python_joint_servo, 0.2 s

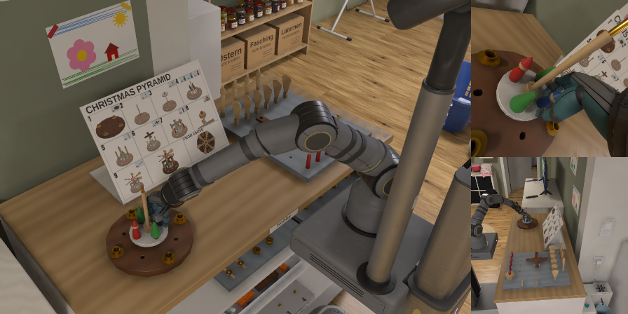R joints -64 44 -12 82 -36 38 82, 440 403 64, 0 0 -100, 100 -1 0, 32, tips 12 17 105, 20 62 105, 5 62 106. Torso joints 584. Base. Camera -308 861 971, 56 -54 -63, -69 -72 1
arm.servo_j([-1.111, 0.761, -0.218, 1.437, -0.632, 0.670, 1.435])
arm.gripper.move(0.032)
arm.move_thumb(0.012, 0.017, 0.105)
arm.move_index(0.020, 0.062, 0.105)
arm.move_middle(0.005, 0.062, 0.106)
torso.move(0.584)
base.move(0.000, 0.000, 0.000)

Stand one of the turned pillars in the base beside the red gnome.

arm.servo_j([-1.111, 0.756, -0.218, 1.440, -0.632, 0.672, 1.434])
arm.gripper.move(0.034)
arm.move_middle(0.005, 0.063, 0.106)
